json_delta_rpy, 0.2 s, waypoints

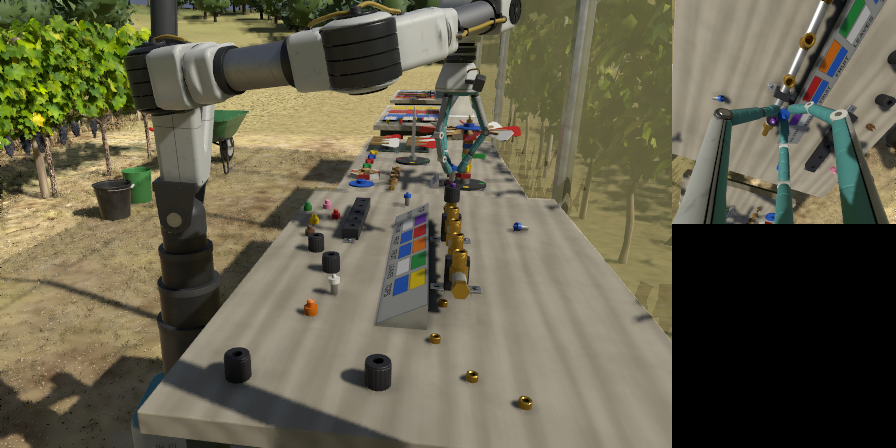R 584 -110 159, 0 1 -100, -96 28 0, 14, tips 0 -14 199, 12 6 199, -12 7 199. Base. Camera 328 -1156 387, 2 95 -31, 100 -2 0

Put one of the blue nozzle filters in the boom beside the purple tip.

{"arm": {"position": {"x": 0.3, "y": -37.8, "z": -24.3}, "rotation": {"roll": -0.4, "pitch": 0.1, "yaw": 4.0}, "grip": 0.00, "thumb": {"thumb_x": 0.0, "thumb_y": 6.2, "thumb_z": -2.0}, "index": {"index_x": -9.3, "index_y": -4.8, "index_z": -3.2}, "middle": {"middle_x": 8.9, "middle_y": -6.2, "middle_z": -3.0}}}
